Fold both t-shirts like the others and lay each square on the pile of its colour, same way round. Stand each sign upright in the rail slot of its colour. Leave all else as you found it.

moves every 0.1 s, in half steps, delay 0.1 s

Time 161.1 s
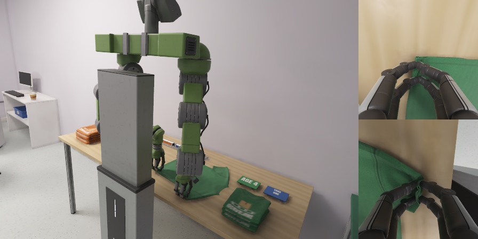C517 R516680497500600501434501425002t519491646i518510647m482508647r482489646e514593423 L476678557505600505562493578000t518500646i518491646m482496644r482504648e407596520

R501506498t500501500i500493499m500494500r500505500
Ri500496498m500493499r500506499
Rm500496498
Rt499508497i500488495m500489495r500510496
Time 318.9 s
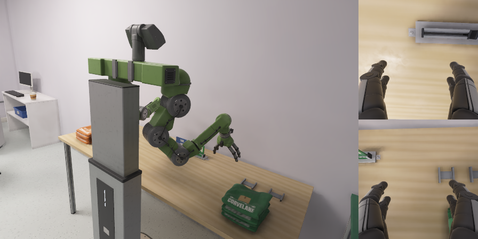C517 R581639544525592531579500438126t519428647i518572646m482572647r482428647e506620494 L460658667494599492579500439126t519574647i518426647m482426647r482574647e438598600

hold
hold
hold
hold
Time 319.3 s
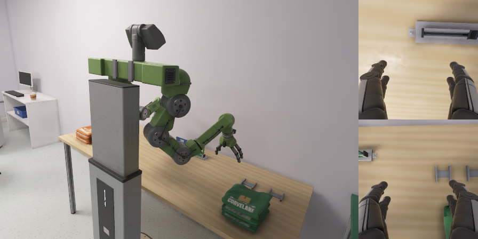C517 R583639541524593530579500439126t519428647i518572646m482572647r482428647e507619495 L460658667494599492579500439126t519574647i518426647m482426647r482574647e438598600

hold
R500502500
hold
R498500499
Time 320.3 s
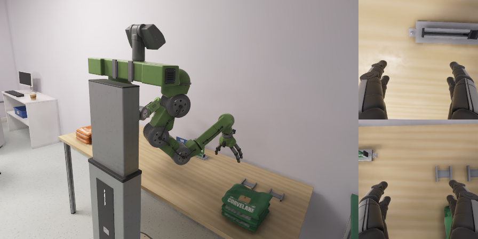C517 R583639542523593530579500438126t519428647i518572646m482572647r482428647e507619495 L460658668494599492579500439126t519574647i518426647m482426647r482574647e437598600

B501530499
B501538499
B501545500
B501550500
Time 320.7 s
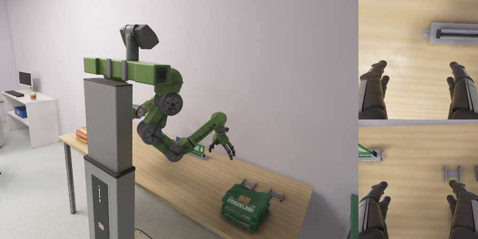C517 R572639550524593530579500438126t519428647i518572646m482572647r482428647e498619503 L449658676494599492579500439126t519574647i518426647m482426647r482574647e428598608

B501556499
B501560499
L498498499 B501563499
B501565499
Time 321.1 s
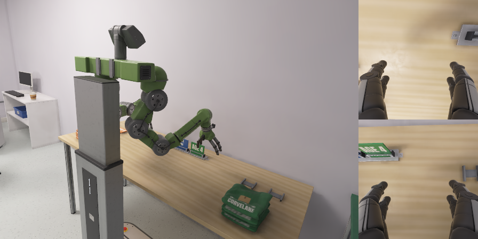C517 R554639565524593530579500438126t519428647i518572646m482572647r482428647e480619517 L431658691494599492579500439126t519574647i518426647m482426647r482574647e410598622

B501566499
B501565500
B501563500
B501560499
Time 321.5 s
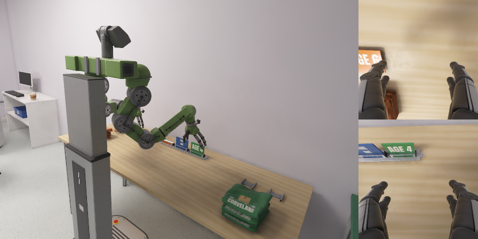C517 R532639583524593529579499438126t519428647i518572646m482572647r482428647e458619534 L409658709494599492579500439126t519574647i518426647m482426647r482574647e389598639

B501555499
B501550500
B501544500
B501537499
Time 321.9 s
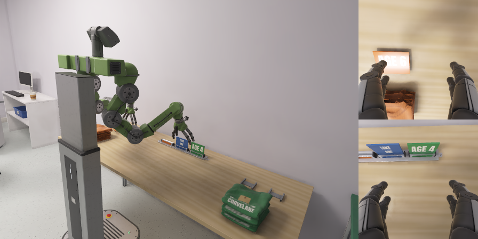C517 R514639597524593529578499438126t519428647i518572646m482572647r482428647e440619549 L392658724494599492579499439126t519574647i518426647m482426647r482574647e371598655

B501530499
B500521500
B500512500
hold
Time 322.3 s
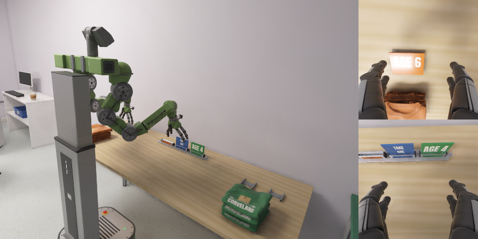C517 R505639605524593529578499438126t519428647i518572646m482572647r482428647e430619558 L383658731494599492579499438126t519574647i518426647m482426647r482574647e361598663

hold
hold
hold
hold
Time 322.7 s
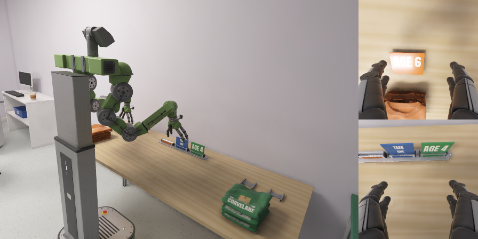C517 R506639604524593529578500438126t519428647i518572646m482572647r482428647e429619558 L384658731494599492579500438126t519574647i518426647m482426647r482574647e360598664

L491506502
L489512501
L487516500
L485518500
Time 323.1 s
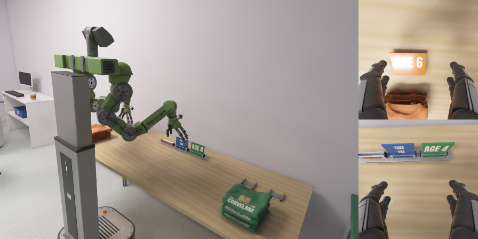C517 R505639605524593529578499438126t519428647i518572646m482572647r482428647e429619558 L382660731494599492579500438126t519574647i518426647m482426647r482574647e360599664

L483520501
L481522501
L483522501
L483520501
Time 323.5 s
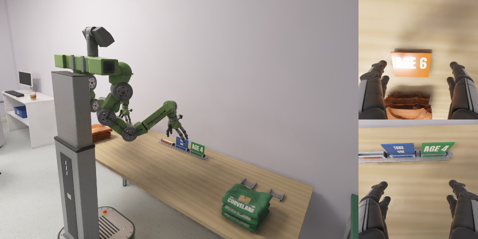C517 R505639604524593529578500438126t519428647i518572646m482572647r482428647e429619558 L379664732494599492579500438126t519574647i518426647m482426647r482574647e358601664

L485518500
L487514500
hold
hold
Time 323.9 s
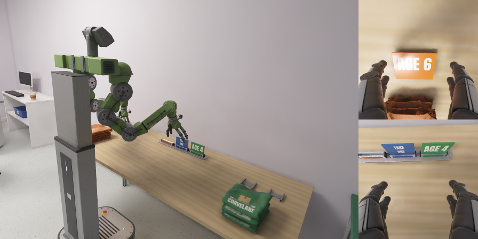C517 R505639604524593529578500438126t519428647i518572646m482572647r482428647e429619558 L376668732494599492579500438126t519574647i518426647m482426647r482574647e357603664

hold
L498504501
L494508505
L492510506
L492512506
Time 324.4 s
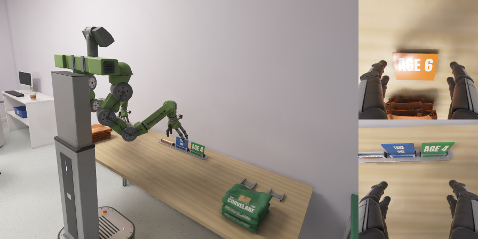C517 R505639604524593529578500438126t519428647i518572646m482572647r482428647e429619558 L375669733494599492579500438126t519574647i518426647m482426647r482574647e357603664

L494516505
L495518503
L496520501
L498522501
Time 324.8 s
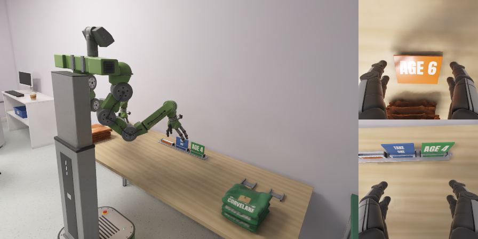C517 R505639604524593529578500438126t519428647i518572646m482572647r482428647e429619558 L374673734494599491579499438126t519574647i518426647m482426647r482574647e357604666

L501522498
L501522498
L499520498
L499516498
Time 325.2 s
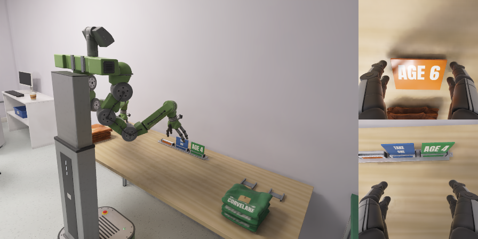C517 R505639604524593529578500438126t519428647i518572646m482572647r482428647e429619558 L374678735494599492579500438126t519574647i518426647m482426647r482574647e357606666

L499508498
hold
hold
hold
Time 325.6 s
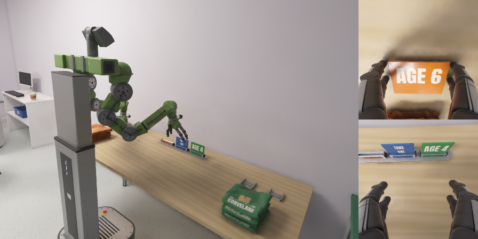C517 R505639604524593529578500438126t519428647i518572646m482572647r482428647e429619558 L374680735494599492579500438126t519574647i518426647m482426647r482574647e357607666

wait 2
L500500500
hold
L498498499
hold
L499498498
Lt499497500i500503500m500503500r500497500
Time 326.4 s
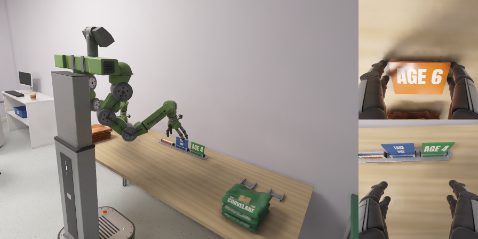C517 R505639604524593529578500438126t519428647i518572646m482572647r482428647e429619558 L374680735494599492579500438126t519574647i518426647m482426647r482574647e357607666

L501496498t499491500i500508500m500508500r500491500
L501496496t500490500i500508501m500507501r500492501
Lt500493502i500511503m500511503r500489503
Lt500484503i500527504m500527504r500474504
Lt500473503i500544502m500544502r500457502
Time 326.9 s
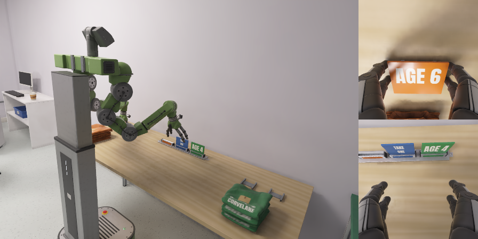C517 R505639604524593529578500438126t519428647i518572646m482572647r482428647e429619558 L374680735494599492579500438117t518566647i518433647m482433647r482566647e357607666

Lt500471502i500544501m500544501r500456501
Lr500456501
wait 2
L498492499
L498486499
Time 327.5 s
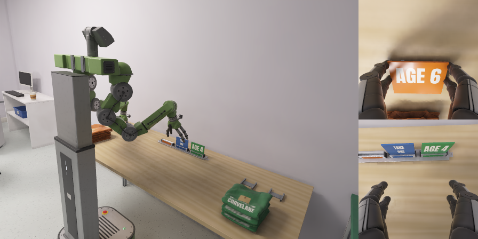C517 R505639604524593529578500438126t519428647i518572646m482572647r482428647e429619558 L374680735494599492579500438113t518565648i518435648m482435648r482565648e357607666

L501480498
L501478498
L501478498
L499478498
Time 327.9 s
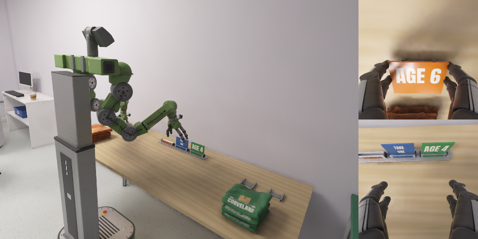C517 R505639604524593529578499438126t519428647i518572646m482572647r482428647e429619558 L374676735494600492579500438113t518565648i518435648m482435648r482565648e357606666

L499480498
L498482499
hold
hold
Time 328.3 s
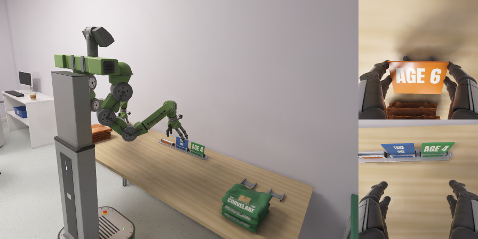C517 R505639604524593529578500438126t519428647i518572646m482572647r482428647e429619558 L374672735494600492579500438113t518565648i518435648m482435648r482565648e357604666

L501498498
hold
hold
L502492494
L505486489
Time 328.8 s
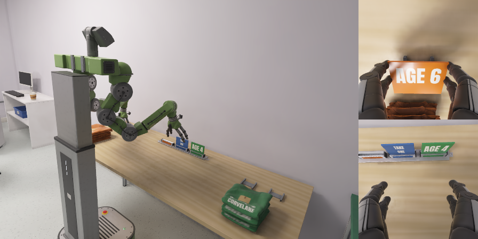C517 R505639604524593529578500438126t519428647i518572646m482572647r482428647e429619558 L374672735494599492579500438113t518565648i518435648m482435648r482565648e357604666

L508482486502500499500
L511482483
L513480483502500499500
L516480482502500499500
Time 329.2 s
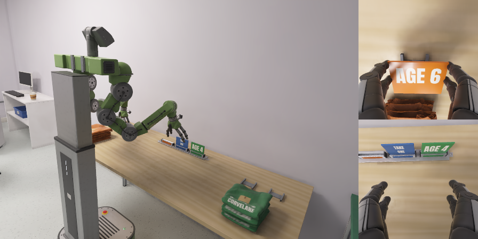C517 R505639604524593529578499438126t519428647i518572646m482572647r482428647e429619558 L377669732495600493579500438113t518565648i518435648m482435648r482565648e357604663

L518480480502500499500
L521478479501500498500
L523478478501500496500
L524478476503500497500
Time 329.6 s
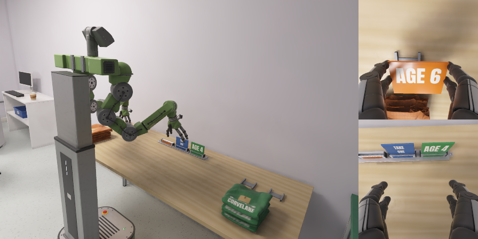C517 R505639604524593529578499438126t519428647i518572646m482572647r482428647e429619558 L381664728496600495579500438113t518565648i518435648m482435648r482565648e357604659

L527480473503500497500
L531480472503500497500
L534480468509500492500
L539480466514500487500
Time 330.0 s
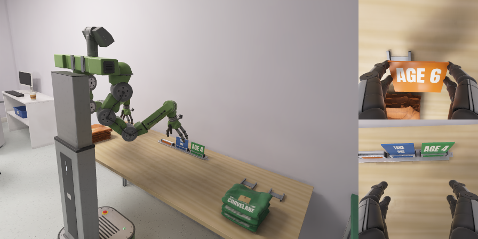C517 R505639604524593529578499438126t519428647i518572646m482572647r482428647e429619558 L387660723499600498579500438113t518565648i518435648m482435648r482565648e358605654

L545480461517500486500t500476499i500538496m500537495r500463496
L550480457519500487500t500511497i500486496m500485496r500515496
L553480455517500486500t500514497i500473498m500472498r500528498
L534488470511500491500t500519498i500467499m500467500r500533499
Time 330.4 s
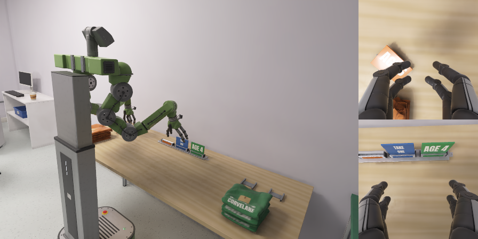C517 R505639604524593529578500438126t519428647i518572646m482572647r482428647e429619558 L398656715508599512579501438057t518543649i518470648m482470647r482530648e357609643

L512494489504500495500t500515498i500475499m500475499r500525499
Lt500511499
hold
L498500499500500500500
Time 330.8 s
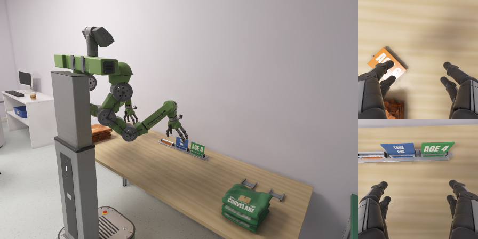C517 R505639604524593529578500438126t519428647i518572646m482572647r482428647e429619558 L401655713512598515579500438106t518561646i518440647m482440647r482560647e356611639

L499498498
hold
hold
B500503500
